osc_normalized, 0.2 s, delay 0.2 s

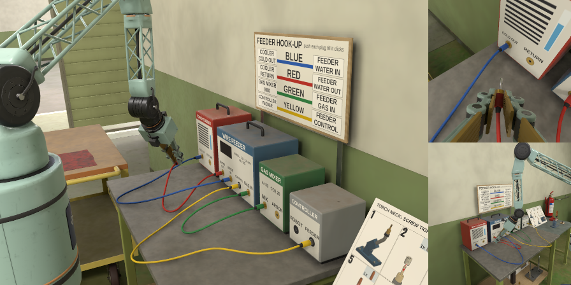R 610 530 123, 44 40 -80, 65 -76 -2, 16. Camera 117 -1075 726, 37 88 -31, 92 -40 -5

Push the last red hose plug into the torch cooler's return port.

[0.112, 0.062, -0.030, -0.003, 0.003, -0.262, 1.00]
